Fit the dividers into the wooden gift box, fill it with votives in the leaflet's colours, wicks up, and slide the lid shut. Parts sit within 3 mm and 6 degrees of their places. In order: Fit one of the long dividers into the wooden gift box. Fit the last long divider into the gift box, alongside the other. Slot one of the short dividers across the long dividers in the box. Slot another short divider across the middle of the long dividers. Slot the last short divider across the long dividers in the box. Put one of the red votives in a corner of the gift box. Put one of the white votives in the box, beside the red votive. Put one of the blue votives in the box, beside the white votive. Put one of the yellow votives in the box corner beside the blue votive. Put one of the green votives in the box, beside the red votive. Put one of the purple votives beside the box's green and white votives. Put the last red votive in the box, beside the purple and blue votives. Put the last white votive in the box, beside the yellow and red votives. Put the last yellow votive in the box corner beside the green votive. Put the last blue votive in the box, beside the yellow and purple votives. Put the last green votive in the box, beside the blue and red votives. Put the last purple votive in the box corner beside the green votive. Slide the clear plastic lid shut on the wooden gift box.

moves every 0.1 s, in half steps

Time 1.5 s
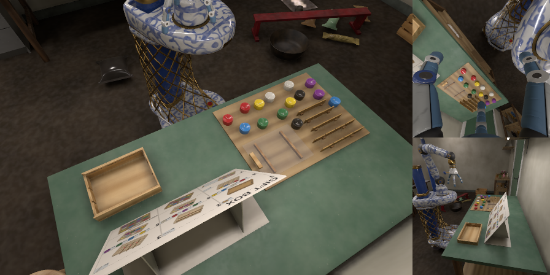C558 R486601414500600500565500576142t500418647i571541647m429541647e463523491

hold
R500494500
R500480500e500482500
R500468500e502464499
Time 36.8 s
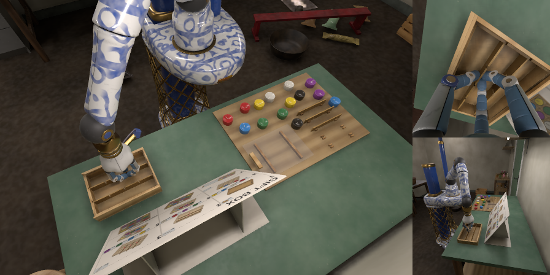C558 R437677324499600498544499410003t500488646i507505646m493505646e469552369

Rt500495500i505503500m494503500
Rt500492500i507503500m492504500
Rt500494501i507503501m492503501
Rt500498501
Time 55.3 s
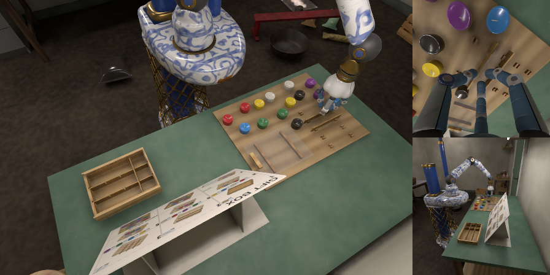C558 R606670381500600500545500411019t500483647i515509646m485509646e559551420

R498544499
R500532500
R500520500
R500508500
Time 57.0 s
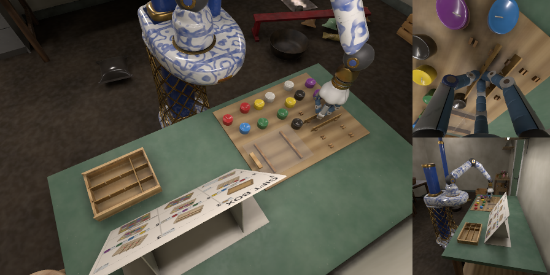C558 R606676381500600500545500411002t500490647i506505647m492505646e562555419

Rt500527483i474484476m529483477
R500492500t500527482i473481473m528482475
R500480500
R493466498500496500500i474481475m528483476
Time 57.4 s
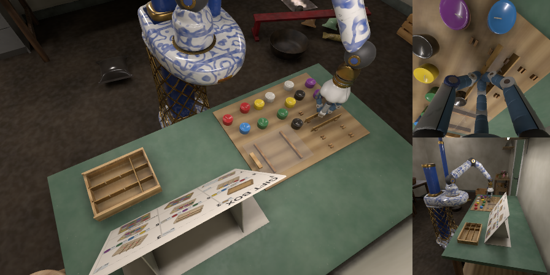C558 R606673381500600500545500411000t500492646i505504646m494504645e561554419

R479456493500492500500
R454458484500486500500i472482474
R426468473500482500500
R405478466501480502500
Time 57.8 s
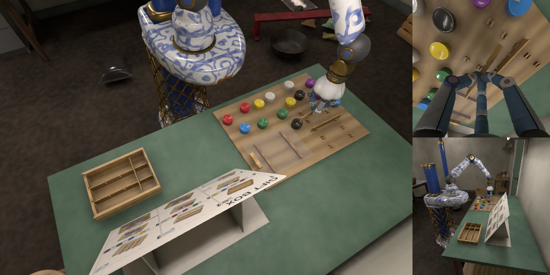C558 R594665377501600500555499416000t500492646i505504646m495505645e554545417

R399484466501478502500
R397488466501478502500
R397492464501478502500
R397494464501478502500
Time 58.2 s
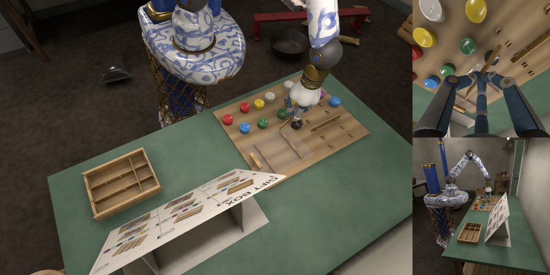C558 R573663369501600500568499427000t500492646i505504646m495505645e542536410

R396494462501480502500
R399494464501480502500
R399496464501478502500e452484470
R397496464501478502500
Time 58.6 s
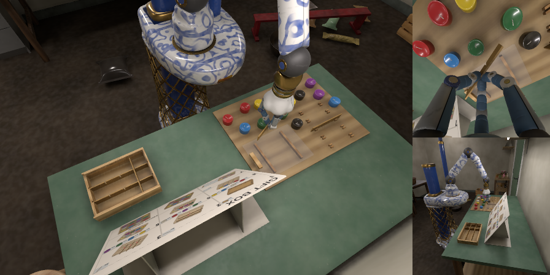C558 R551662360501600500579499438000t500492646i505504646m495505645e531532402

R397496464501480502500
R397498464501480502500
R397498464501478502500
R399498464501478502500
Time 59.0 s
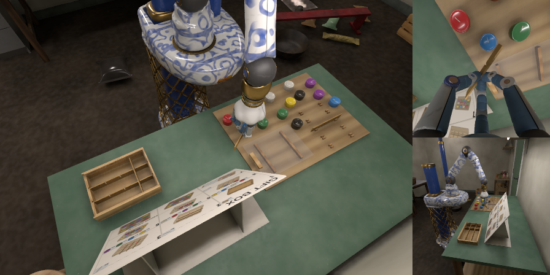C558 R529661352500600500588500452000t500492646i505504646m495505645e518529395

R397498464501478502500
R397500464500480500500
R397500464500480500500
R399498464501478502500
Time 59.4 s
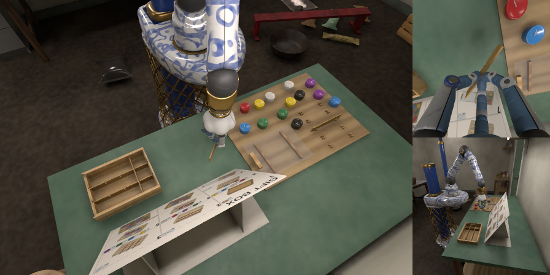C558 R507661344501600500594499466000t500492646i505504646m495505645e505529389

R399498464501478502500
R397500464501478502500
R397502464498480501500
R397500466498480501500e447516481
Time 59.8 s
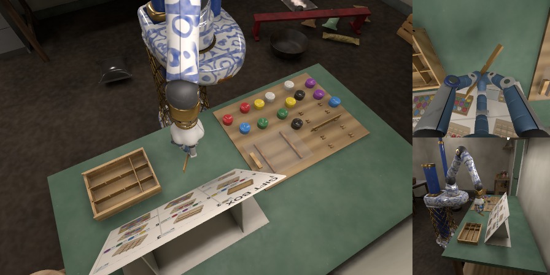C558 R485661336501600500598499482000t500492646i505504646m495505645e491532384

R397500466501478502500
R399500464501478502500
R399504464500480500500
R399504464498480501500
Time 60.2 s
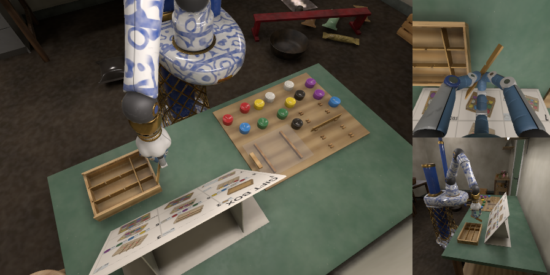C558 R463662327501600500600499497000t500492646i505504646m495505645e479537379

R399504464499478502500
R402506467501478502500
R408508469500480500500
R424510473498480501500
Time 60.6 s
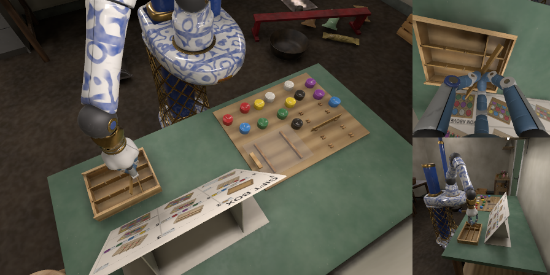C558 R443663320501600501599499513000t500492646i505504646m495505645e466544376

R442512479498478501500
R461512486499482502500
R479510491499488502500
R491506496498492501500
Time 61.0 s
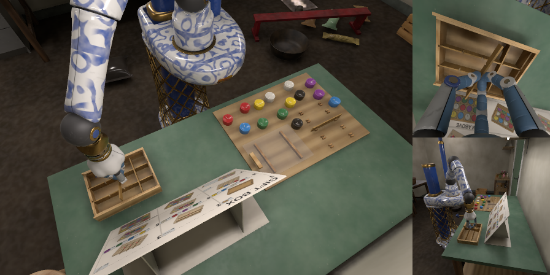C558 R436666317500600500597500525000t500492646i505504646m495505645e460550374

hold
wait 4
R501500502
hold
hold
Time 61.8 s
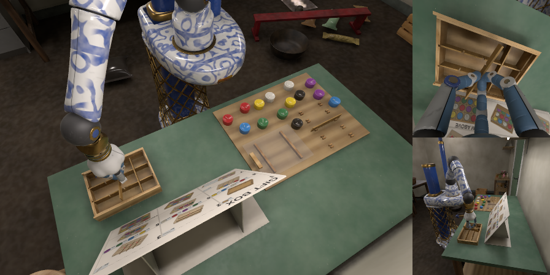C558 R435666317500600499597500526000t500492646i505504646m495505645e460550374

hold
R500502500498500501500
R499506502496498501500
R499508502496496501500
R500510500498492501500
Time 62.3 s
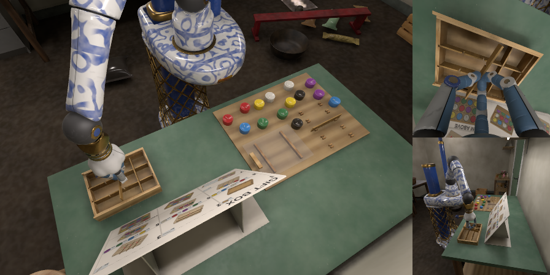C558 R435667317500600497596501527000t500492646i505504646m495505645e459549375

R500512500500484500500
R500512500500478500500
R500510500498478501500
R500512500500480500500
